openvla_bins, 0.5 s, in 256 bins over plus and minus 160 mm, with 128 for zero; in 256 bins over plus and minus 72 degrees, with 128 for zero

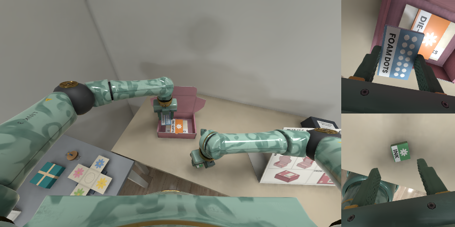R 140 225 532, 0 61 79, 97 -19 14, 59. L -26 21 626, 0 63 78, 100 -5 4, 53. Base. Head 0 52. Camera 638, 0 -62 -79

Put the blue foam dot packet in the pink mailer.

128 128 128 128 128 128 137 172 145 151 128 133 136 109 128 128 128 128 128
